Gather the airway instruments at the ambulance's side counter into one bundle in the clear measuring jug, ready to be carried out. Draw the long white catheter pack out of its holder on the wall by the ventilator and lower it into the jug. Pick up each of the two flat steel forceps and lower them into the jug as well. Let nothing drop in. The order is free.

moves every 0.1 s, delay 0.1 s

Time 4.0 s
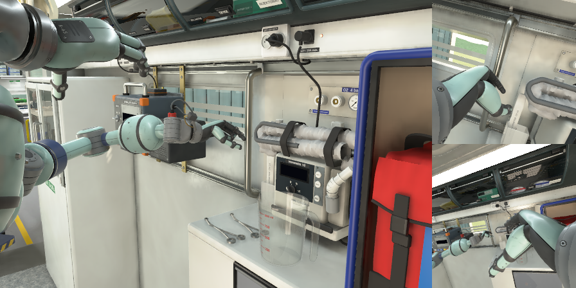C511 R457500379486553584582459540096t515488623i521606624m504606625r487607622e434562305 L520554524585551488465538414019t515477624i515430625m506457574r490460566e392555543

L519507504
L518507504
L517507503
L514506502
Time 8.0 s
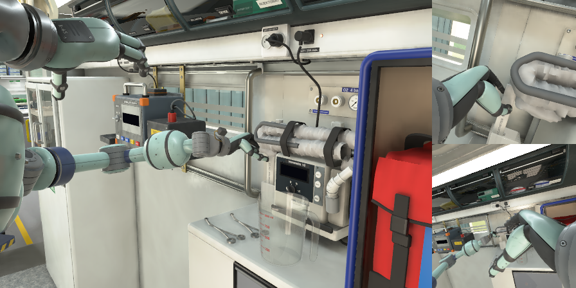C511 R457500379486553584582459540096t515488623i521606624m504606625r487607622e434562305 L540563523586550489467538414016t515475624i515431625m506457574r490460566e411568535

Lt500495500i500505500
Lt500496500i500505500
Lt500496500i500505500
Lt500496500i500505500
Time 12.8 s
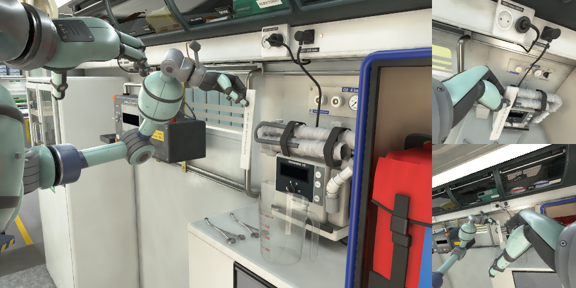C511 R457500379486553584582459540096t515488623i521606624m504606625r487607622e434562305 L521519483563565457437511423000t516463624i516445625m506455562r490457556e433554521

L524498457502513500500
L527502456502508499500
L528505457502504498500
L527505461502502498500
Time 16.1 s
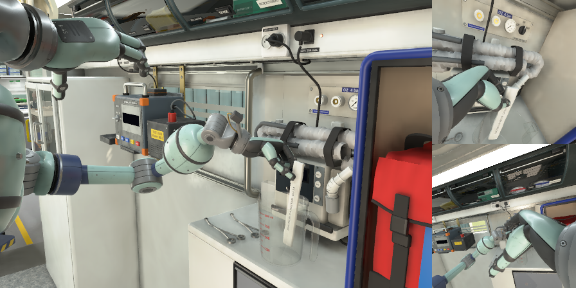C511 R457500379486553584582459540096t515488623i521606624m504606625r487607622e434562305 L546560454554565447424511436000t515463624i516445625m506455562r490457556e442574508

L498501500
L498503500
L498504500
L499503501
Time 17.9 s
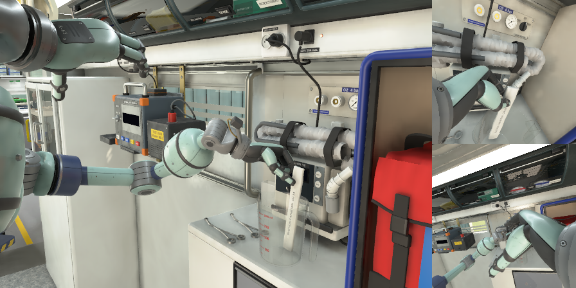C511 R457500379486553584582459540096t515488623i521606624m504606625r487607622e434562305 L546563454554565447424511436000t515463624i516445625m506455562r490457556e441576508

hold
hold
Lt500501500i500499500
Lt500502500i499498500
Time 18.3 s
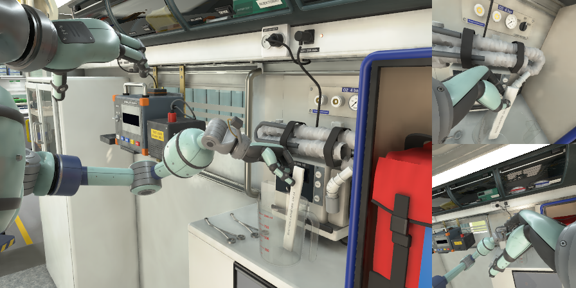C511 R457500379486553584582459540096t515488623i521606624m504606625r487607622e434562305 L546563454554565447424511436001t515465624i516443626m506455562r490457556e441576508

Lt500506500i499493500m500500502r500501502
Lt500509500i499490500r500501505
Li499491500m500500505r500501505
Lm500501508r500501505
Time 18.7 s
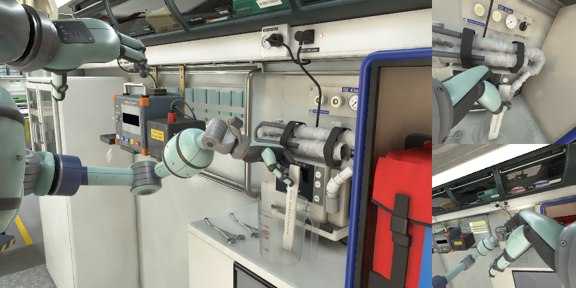C511 R457500379486553584582459540096t515488623i521606624m504606625r487607622e434562305 L546563454554565447424511436011t515472624i515435626m506455564r490458559e441576508

Li500498500r500501505
Lm500500504r500501504
Lm500500502r500501503
Lm500500502r500501502
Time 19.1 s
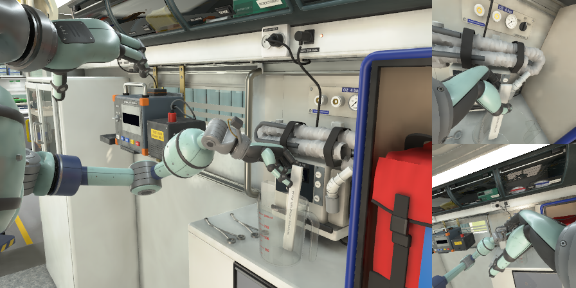C511 R457500379486553584582459540096t515488623i521606624m504606625r487607622e434562305 L546563454554565447424511436016t515475624i515432626m506456571r490459565e441576508

L494495504t500502500i500498500m500500502
L489488509t500501500i500500499m500500502
L485484513t500504500i500497500
L484482514t500501500i500499500
L482479516t500504500i500496500
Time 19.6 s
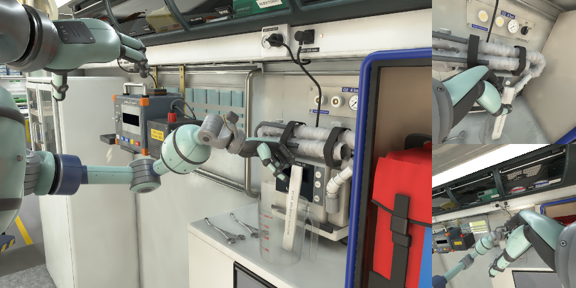C511 R457500379486553584582459540096t515488623i521606624m504606625r487607622e434562305 L543559457554565447424511436017t515476624i515431625m507457574r490460566e440575511

L479476519t500501500i500499500
L477474521t500504500i500496500
L476472522t500501500i500499500
L478475520t500504500i499496500
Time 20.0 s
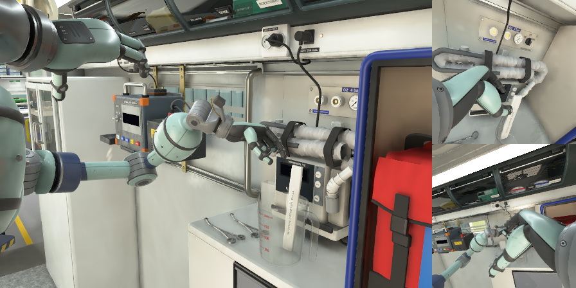C511 R457500379486553584582459540096t515488623i521606624m504606625r487607622e434562305 L535550465554565447424511436022t515479624i515428625m507457574r490460566e435571517

L482481516t500506500i499494500
L489489509
Li500497500
L499499500
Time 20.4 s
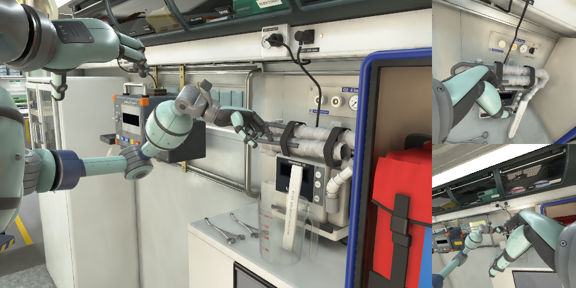C511 R457500379486553584582459540096t515488623i521606624m504606625r487607622e434562305 L528542471554565447424511436030t515484624i515422625m507457574r490460566e432567521

L499499500
hold
Lt500502500i500497500
Lt500508501i500490501
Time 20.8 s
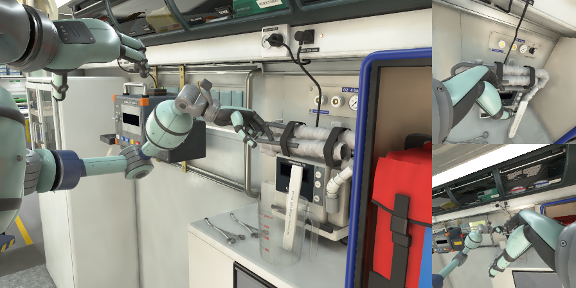C511 R457500379486553584582459540096t515488623i521606624m504606625r487607622e434562305 L528542471554565447424511436032t515486624i515421625m507457574r490460566e432567521

Lt500517501i500481500
Lt500522499i500478498
Lt501519498i501484498
hold
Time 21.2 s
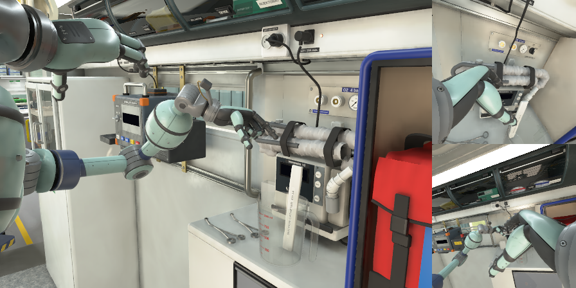C511 R457500379486553584582459540096t515488623i521606624m504606625r487607622e434562305 L528542471554565447424511436062t515505625i515399625m507457574r490460566e432567521

hold
Lt500501500i500499500
hold
hold
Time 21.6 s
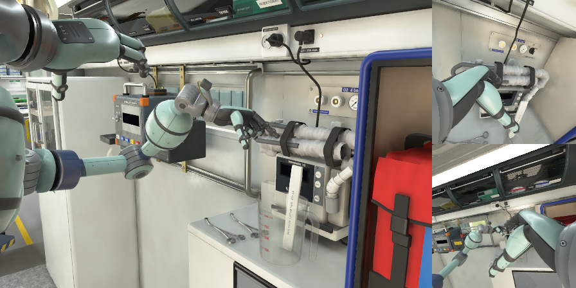C511 R457500379486553584582459540096t515488623i521606624m504606625r487607622e434562305 L528542471554565447424511436072t515513623i515395624m507457574r490460566e432567521

L493506504503501502500t500499500i499500500
L488514508505502505500t500496501i500504501
L484519511507502507500t500492502i500507502e495498505
L482521513508503508500t500490501i500510501e493500506
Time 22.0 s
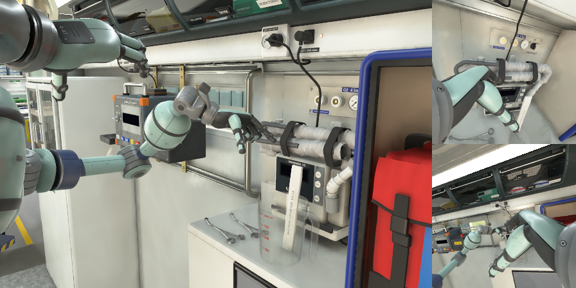C511 R457500379486553584582459540096t515488623i521606624m504606625r487607622e434562305 L525547474549572451422511438067t515509624i515398625m507457574r490460566e428567525

L482522513508503508500t500489501i500510501e496501503
L483522512508503508500t500491500i500511496e497502502
L483523512508503508500i500510491e497502502
L482523512508503508500t500498497i500510486e496503502
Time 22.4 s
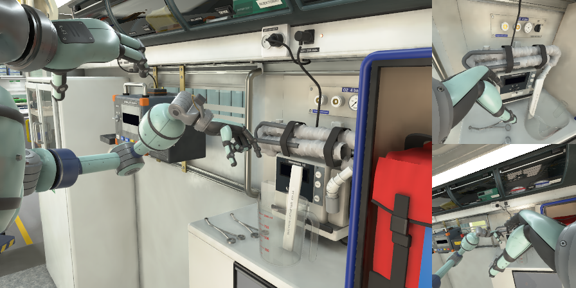C511 R457501379486553584582459540096t515488623i521606624m504606625r487607622e434562305 L518556479539581457419509442048t515497626i515412624m507457574r490460566e423566528

L482522512508503508500t500496494i501509486e498500501
L482522512509503508500t499492488i500504493
L482523512509503508500t500489484i500504496
L483522512508502508500t501491489i500499500
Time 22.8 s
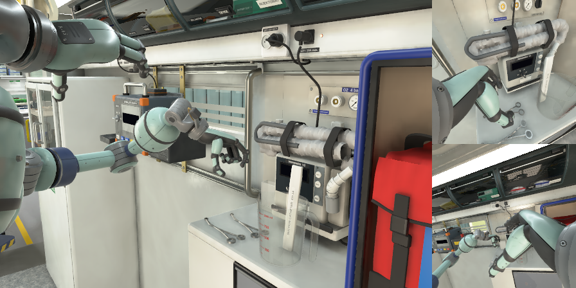C511 R457501379486553584582459540096t515488623i521606624m504606625r487607622e434562305 L511567484528590467415506447036t515490617i516422609m507457574r490460566e417565532

L484523512508502508500t500499502i501504497m500500499r500500499
L484525512508503508500t499503502i500500499m500500501r500500501
R498499501 L485527511507503507500t500498496i500501499r500500501
L486529510505502506500t500498496i500501500m499500500r500499500
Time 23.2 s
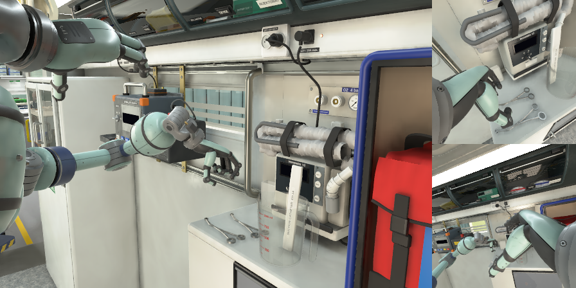C511 R457500379486553584582459540096t515488623i521606624m504606625r487607622e434562305 L504577489516596477413502451031t515487613i516424607m507457574r490460566e412565535

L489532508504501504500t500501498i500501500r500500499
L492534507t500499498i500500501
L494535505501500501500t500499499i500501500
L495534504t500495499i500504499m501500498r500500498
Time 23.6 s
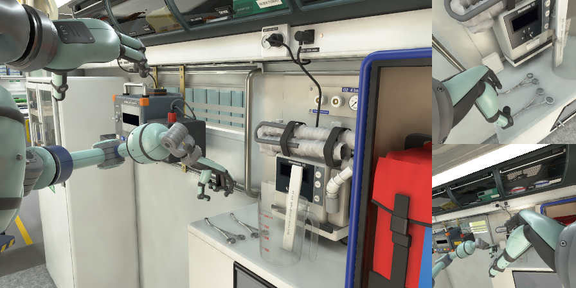C511 R457500379486553584582459540096t515488623i521606624m504606625r487607622e434562305 L500593492510598482412500452028t516484607i516424608m506457574r490460566e404565539

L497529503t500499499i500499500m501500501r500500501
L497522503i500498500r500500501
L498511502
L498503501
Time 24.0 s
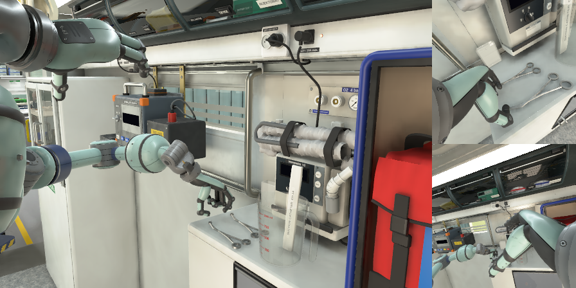C511 R457500379486553584582459540096t515488623i521606624m504606625r487607622e434562305 L499603493510598482412500452027t516482607i516424608m507457574r490460566e402565539

hold
hold
L500499490500498500500
L501500480500496500500
L502500477500495499500
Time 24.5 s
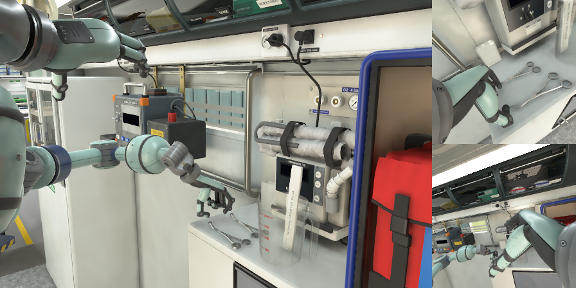C511 R457500379486553584582459540096t515488623i521606624m504606625r487607622e434562305 L499603492510598482413500451028t516483607i516424608m507457575r490460566e403566539

L502500481500496499500
L500500489500498500500
hold
L498499501
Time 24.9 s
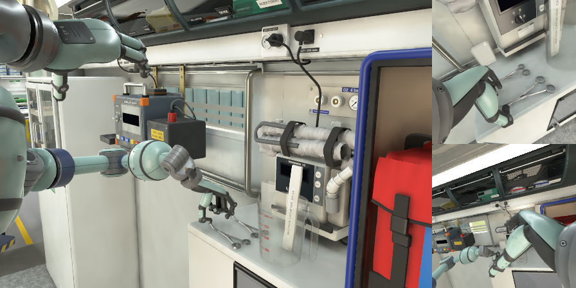C511 R457501379486553584582459540096t515488623i521606624m504606625r487607622e434562305 L501604484511598482416500446028t516483607i516424608m507457575r490460566e410571535

hold
hold
hold
L499500501
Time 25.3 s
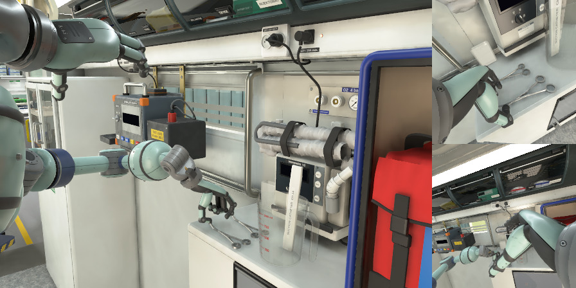C511 R457500379486553584582459540096t515488623i521606624m504606625r487607622e434562305 L501604484511598482416500446028t516483607i516424608m507457575r490460566e410571535

L499500501
hold
hold
hold
L498500500
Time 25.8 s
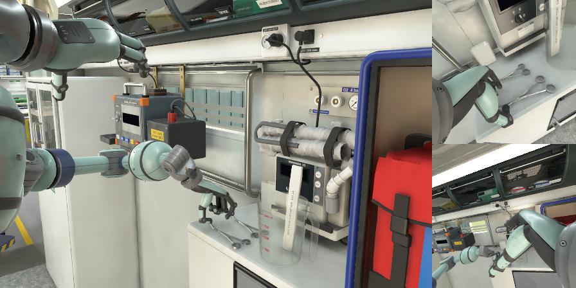C511 R457500379486553584582459540096t515488623i521606624m504606625r487607622e434562305 L501604484511598482416500446028t516483607i516424608m507457575r490460566e410571535

L498502501
L498504502
L498505502
L498505501
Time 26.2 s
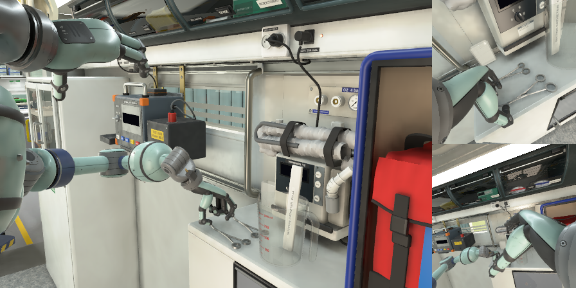C511 R457500379486553584582459540096t515488623i521606624m504606625r487607622e434562305 L501606484511598482416500446028t516483607i516424608m507457575r490460566e410572535

L498504501
L498504501
L498504501
L498505501
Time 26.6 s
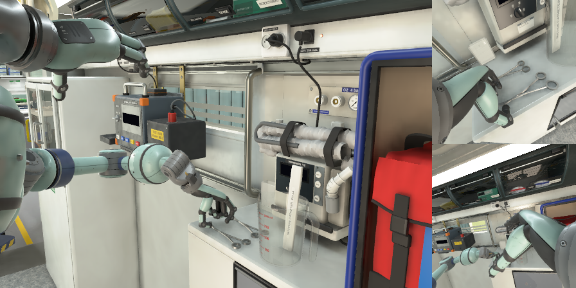C511 R457500379486553584582459540096t515488623i521606624m504606625r487607622e434562305 L501608484511598482416500446028t516483607i516424608m507457575r490460566e409572535

L498504501
L498504501
L498504501
L499504501
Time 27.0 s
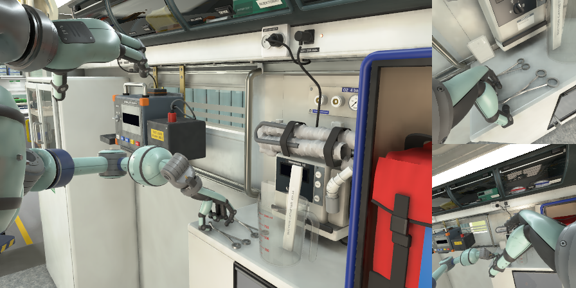C511 R457500379486553584582459540096t515488623i521606624m504606625r487607622e434562305 L501610484511598482416500446028t516483607i516424608m507457575r490460566e409572536

L499504500
L498505500
R499500501 L498499500
hold
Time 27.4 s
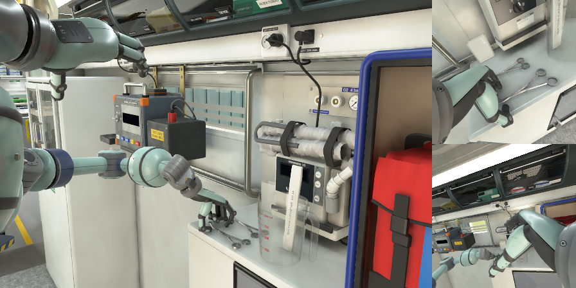C511 R457500379486553584582458540096t515488623i521606624m504606625r487607622e434562305 L500610484511598482416500446027t516482606i516424608m507457575r490460566e409573536

hold
R498499500
hold
hold
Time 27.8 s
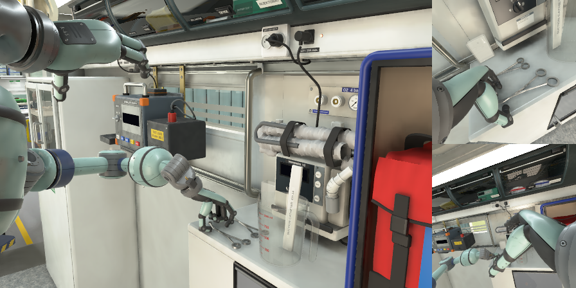C511 R457501379486553584582459540096t515488623i521606624m504606625r487607622e434562305 L501610484511598482416500446028t516483606i516424608m507457575r490460566e409573536

Lt500497500i500503500
L499500501t501495500i501505500
hold
Lt501497500i501505500
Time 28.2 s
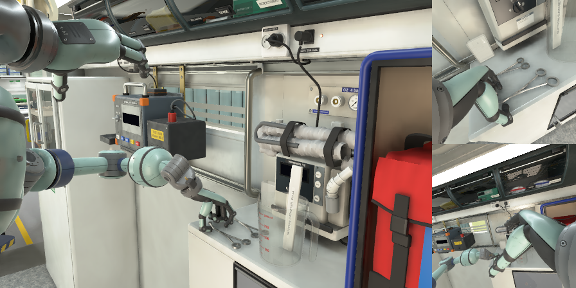C511 R457501379486553584582459540096t515488623i521606624m504606625r487607622e434562305 L501610484511598482416500446022t516479606i517428608m507457575r490460566e409573536

Lt500498500i500505500
Li500505500
Lt500499500i500505500
Lt501497500i501505500
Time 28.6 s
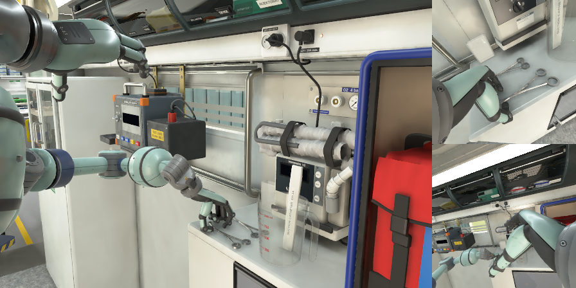C511 R457501379486553584582459540096t515488623i521606624m504606625r487607622e434562305 L501610484511598482416500446017t517477606i517433608m507457575r490460566e409573536

Lt501496500i501505500
Lt501496500i501505500
Lt500499499i500502499
Lt500495498i501505497m500500497r500500498
L499501501t500490496i501509495r500500497
